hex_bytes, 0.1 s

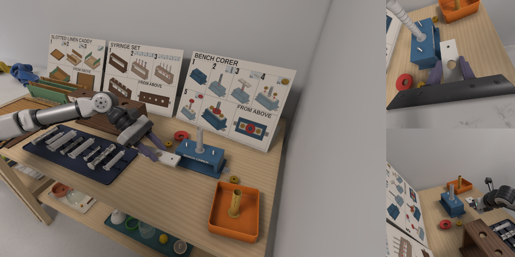R -118 455 480, 69 65 -31, -41 0 -91, 41. Base. Camera 529, -1 60 80, 100 1 0

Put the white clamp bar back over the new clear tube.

9167AF7A3800800800B85800800800
